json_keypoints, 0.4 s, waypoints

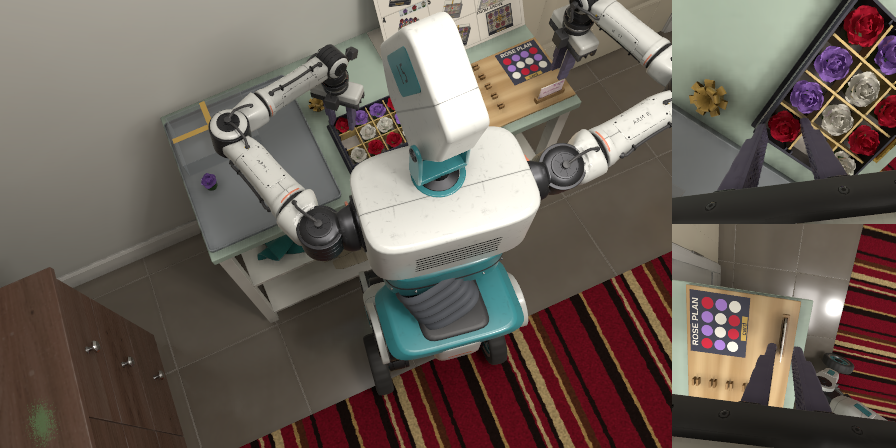R 413 -447 127, 0 0 -100, -99 -15 0, 22. L 479 120 58, 0 0 -100, -59 -81 0, 46. Base. Camera -426 207 1461, 40 0 -92, -24 -96 -11
{"right": {"points": [412.3, -447.9, 247.1, 433.4, -444.1, 127.2, 391.6, -450.5, 127.1]}, "left": {"points": [478.6, 119.6, 177.9, 459.3, 93.0, 57.9, 497.7, 146.1, 57.9]}, "base": [0.0, 0.0, 0.000]}

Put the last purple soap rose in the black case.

{"right": {"points": [412.4, -447.8, 247.1, 433.5, -444.1, 127.2, 391.7, -450.5, 127.1]}, "left": {"points": [477.3, 127.5, 202.8, 457.8, 100.9, 82.9, 496.3, 154.0, 82.7]}}
